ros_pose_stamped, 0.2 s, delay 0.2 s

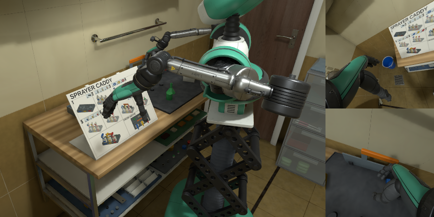R 521 -506 111, 4 32 -95, 84 -52 -15, 49, tips 15 15 124, 24 79 125, 6 79 125, -10 40 66, -21 39 59. L 301 438 335, -1 0 -100, -100 0 1, 96, tips 15 12 123, 21 -106 124, 4 -106 125, -12 -107 122, -28 -104 102. Base. Camera 22 1106 797, 20 -83 -52, -96 -26 4
right_pose: {position: {x: 0.5206, y: -0.5058, z: 0.1108}, orientation: {x: -0.868, y: -0.469, z: -0.094, w: 0.136}}
right_gripper: {position: 0.0491}
right_thumb: {thumb_x: 0.0150, thumb_y: 0.0149, thumb_z: 0.1242}
right_index: {index_x: 0.0236, index_y: 0.0792, index_z: 0.1253}
right_middle: {middle_x: 0.0059, middle_y: 0.0788, middle_z: 0.1251}
right_ring: {ring_x: -0.0098, ring_y: 0.0402, ring_z: 0.0664}
right_little: {little_x: -0.0208, little_y: 0.0394, little_z: 0.0594}
left_pose: {position: {x: 0.3010, y: 0.4376, z: 0.3352}, orientation: {x: 0.706, y: -0.708, z: -0.003, w: 0.002}}
left_gripper: {position: 0.0960}
left_thumb: {thumb_x: 0.0151, thumb_y: 0.0120, thumb_z: 0.1231}
left_index: {index_x: 0.0211, index_y: -0.1057, index_z: 0.1242}
left_middle: {middle_x: 0.0040, middle_y: -0.1062, middle_z: 0.1253}
left_ring: {ring_x: -0.0125, ring_y: -0.1069, ring_z: 0.1215}
left_little: {little_x: -0.0281, little_y: -0.1044, little_z: 0.1022}
base: {forward: 0.0000, left: 0.0000, turn_left: 0.000}

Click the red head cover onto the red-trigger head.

right_pose: {position: {x: 0.5029, y: -0.6070, z: 0.0961}, orientation: {x: -0.895, y: -0.433, z: -0.013, w: 0.103}}
right_gripper: {position: 0.0494}
right_thumb: {thumb_x: 0.0152, thumb_y: 0.0150, thumb_z: 0.1240}
right_index: {index_x: 0.0242, index_y: 0.0792, index_z: 0.1251}
right_middle: {middle_x: 0.0059, middle_y: 0.0794, middle_z: 0.1249}
right_ring: {ring_x: -0.0099, ring_y: 0.0405, ring_z: 0.0659}
right_little: {little_x: -0.0214, little_y: 0.0393, little_z: 0.0588}
left_pose: {position: {x: 0.3011, y: 0.4376, z: 0.3352}, orientation: {x: 0.706, y: -0.708, z: -0.003, w: 0.002}}
